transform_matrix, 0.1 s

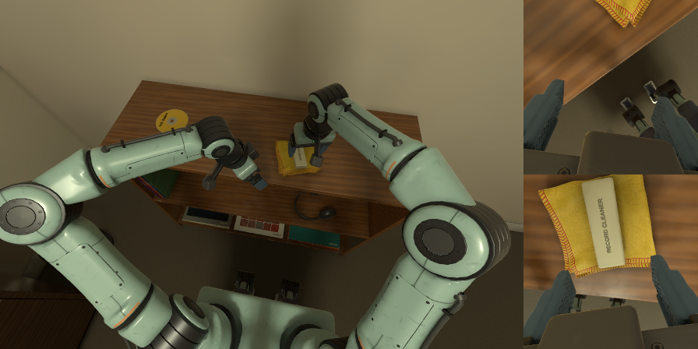R 426 -45 978, 17 5 -98, 28 -96 0, 78. L 329 95 972, 24 -25 -94, -72 -70 0, 90. Camera 21 12 1533, 48 9 -88, 18 -98 0
right matrix: 0.944 0.283 0.171 0.426 0.279 -0.959 0.052 -0.045 0.179 -0.001 -0.984 0.978; gripper: 0.078
left matrix: 0.652 -0.719 0.243 0.329 -0.674 -0.695 -0.250 0.095 0.348 -0.001 -0.937 0.972; gripper: 0.090

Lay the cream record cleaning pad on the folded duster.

right matrix: 0.943 0.289 0.168 0.379 0.284 -0.957 0.053 -0.063 0.176 -0.002 -0.984 0.998; gripper: 0.080
left matrix: 0.652 -0.719 0.241 0.318 -0.674 -0.695 -0.249 0.114 0.346 0.000 -0.938 0.989
